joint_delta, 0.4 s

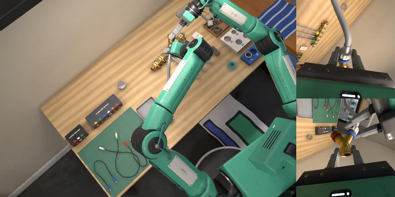R joints 101 19 -60 59 -52 81 -160, 688 -2 1362, -7 88 -47, -48 38 79, 33. L joints 136 16 -101 87 -89 91 -162, 635 47 1345, 65 20 -74, 51 60 61, 33. Torso joints 616. Camera 150 370 2332, 35 -12 -93, -57 -82 -11

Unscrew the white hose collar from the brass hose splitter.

R501499501496503505498467 L375562640346774506461492
